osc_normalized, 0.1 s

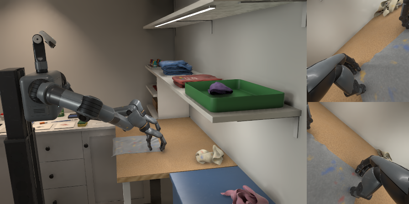R 653 -124 847, 0 0 -100, 100 -4 0, 43, tips 17 17 123, 26 76 124, 6 76 124, -15 75 121. L 667 124 847, 0 1 -100, -99 12 0, 41, tips 17 -18 124, 26 -76 125, 6 -76 125, -15 -75 121. Base. Camera 426 -1634 1463, 14 97 -22, 99 -15 -4

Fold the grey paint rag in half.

[-0.005, 0.001, 0.000, 0.000, 0.000, 0.000, 0.29, 0.000, 0.007, 0.001, 0.000, 0.000, 0.000, 0.000, -0.011, 0.001, 0.001, -0.015, 0.000, -0.011, 0.000, 0.001, 0.000, 0.000, 0.000, 0.53, 0.000, -0.013, -0.002, -0.001, 0.006, 0.001, 0.000, 0.012, 0.000, 0.001, 0.015, 0.000, 0.000, 0.000, 0.000]
